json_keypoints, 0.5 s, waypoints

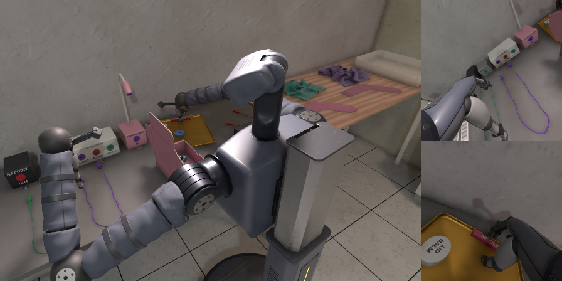R 772 -134 825, 15 -8 -99, 88 -44 17, 47, tips 15 16 125, 23 78 126, 6 78 125, -10 40 67, -21 39 59. L 414 448 1004, 0 0 -100, -100 0 0, 96, tips 15 12 123, 23 -106 124, 6 -106 125, -10 -40 66, -21 -39 60. Base. Camera -367 470 1588, 66 -47 -58, -59 -81 -2
{"right": {"points": [753.1, -124.6, 943.4, 742.0, -119.3, 819.4, 801.0, -148.4, 830.9], "thumb": [15.4, 15.8, 124.5], "index": [23.2, 77.5, 125.6], "middle": [6.2, 77.6, 125.1], "ring": [-9.6, 40.1, 66.5], "little": [-20.9, 38.9, 59.4]}, "left": {"points": [414.3, 448.3, 1123.9, 356.2, 448.3, 1004.0, 472.2, 448.3, 1003.9], "thumb": [15.1, 12.3, 123.0], "index": [23.3, -105.5, 124.3], "middle": [5.9, -106.2, 125.3], "ring": [-10.0, -40.2, 66.5], "little": [-21.0, -39.3, 59.8]}, "base": [0.0, 0.0, 0.000]}

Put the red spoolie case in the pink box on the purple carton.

{"right": {"points": [752.8, -124.3, 938.1, 745.1, -120.5, 814.7, 798.4, -146.9, 825.3], "thumb": [15.2, 20.9, 124.3], "index": [24.2, 73.5, 125.6], "middle": [6.2, 73.6, 125.1], "ring": [-9.6, 40.2, 65.9], "little": [-20.7, 38.9, 59.5]}, "left": {"points": [414.1, 448.5, 1124.4, 356.1, 448.5, 1004.4, 472.1, 448.4, 1004.4], "thumb": [15.0, 12.0, 123.1], "index": [23.1, -105.7, 124.2], "middle": [6.0, -106.2, 125.3], "ring": [-10.1, -40.4, 66.3], "little": [-21.6, -39.3, 59.5]}, "base": [-0.1, 0.0, 0.000]}
